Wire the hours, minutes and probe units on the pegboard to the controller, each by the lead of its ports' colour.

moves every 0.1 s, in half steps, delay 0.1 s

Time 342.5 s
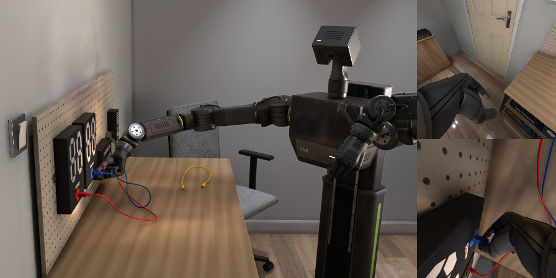C514 R413621629455501411500600501001t513530604i513550605m506538553r492536547l482535543e498588704 L581588542462584540537474589013t512479604i513443605m506464562r492466555l482468550e683543548

hold
Rt501508498i500492498
Rt499500500i499500500
R502498500t500499500i499501500
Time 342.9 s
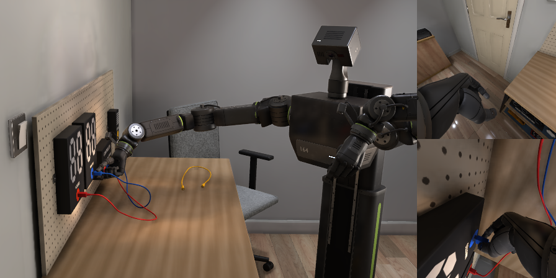C514 R413621629455501411500600501001t513530604i515550605m506538553r492536547l482535543e498588704 L581588542462584540537474589013t512479604i513443605m506464562r492466555l482468550e683543548

R502498500t500498500i499501500
Rt500498500i499502500
Rt500497500i499503500
hold
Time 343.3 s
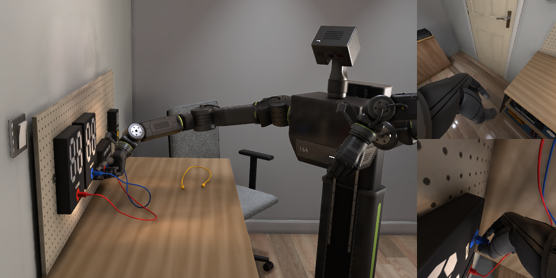C514 R412621629455501411500600501005t513528605i513552605m506537553r492536547l482535543e498588704 L581588542462584540537474589013t512479604i513443605m506464562r492466555l482468550e683543548

Rt500497500i500501500m500500502r500500501l500499502
Rm500499506r500500503l500498504
Rm500500505r500499503l500499503
Rm500500503r500498506
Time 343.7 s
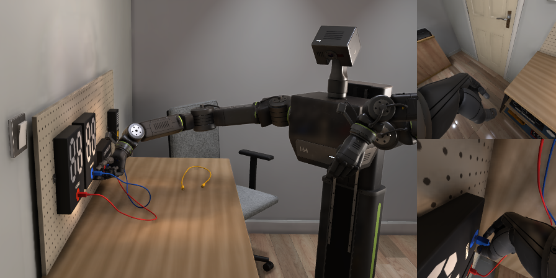C514 R412621629455501411500600501008t512525605i513554605m506537556r492536549l482533545e498588704 L581588542462584540537474589013t512479604i513443605m506464562r492466555l482468550e683543548

Ri500501500m500499503l500500501
R506498500500502500500m500499503l500500501
R512498501498504500500r500500502
R520498499498508500500m499500502l501500501
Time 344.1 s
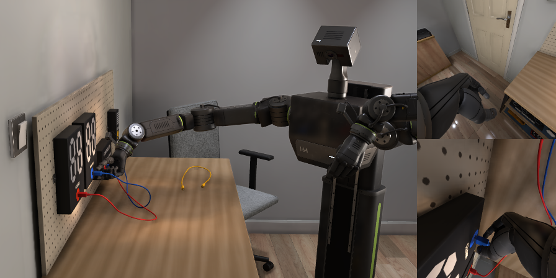C514 R413621629455501411500600501008t512525605i513555605m506536559r492534554l481533547e498588704 L581588542462584540537474589013t512479604i513443605m506464562r492466555l482468550e683543548

R524500499498512500500l501500501
R526498500498512500500m500500502l500500501
R524498499498510500500m500501501l500500501
R518498499500508500500m500501501l500500501
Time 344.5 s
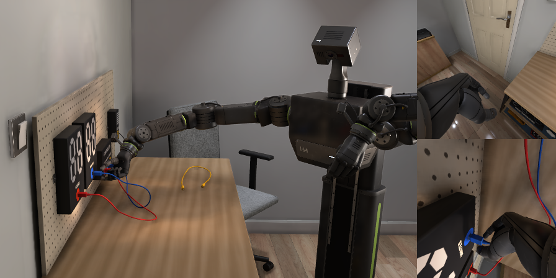C514 R416621629449500414500600500009t512524605i513555605m505536562r492534555l482533548e499587708 L581588542462584540537474589013t512479604i513443605m506464562r492466555l482468550e683543548

R512500499i500499500l500500501
R508500500l500500501
hold
hold
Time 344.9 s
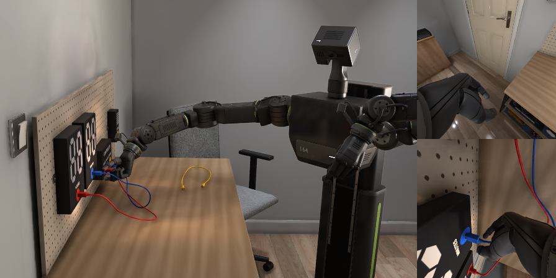C514 R418621628446500416500600500009t512524605i513555605m505537562r492534555l482533549e500586711 L581588542462584540537474589013t512479604i513443605m506464562r492466555l482468550e683543548

Rl501500501
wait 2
Rt500506500i500495500
R502498498
Rt500506500i500494500
Rt500506500i500494500
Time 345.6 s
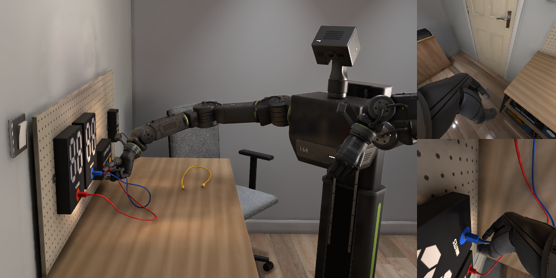C514 R418621628446500416500600500002t512529605i513551606m505537562r492534555l482533550e500585711 L581588542462584540537474589013t512479604i513443605m506464562r492466555l482468550e683543548

Rt500505500i501494500
Rt500506500i501494500
Rt501506498i501494498
Rt502515494i503484494m500500497r500500498l500500498
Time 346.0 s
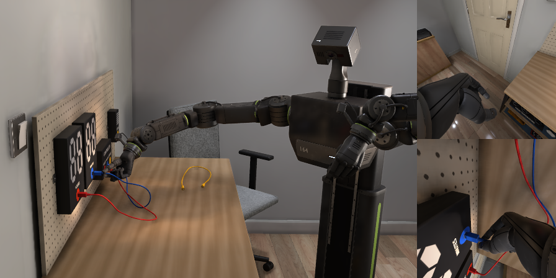C514 R418621628446500416500600500000t512533605i514546606m505537562r492534555l482533550e500586711 L581588542462584540537474589013t512479604i513443605m506464562r492466555l482468550e683543548

Rt502518493i503482493
Rr500500497
Rt503520493i501483492m500500497l500500498
Rt503517494i501486493r500500498
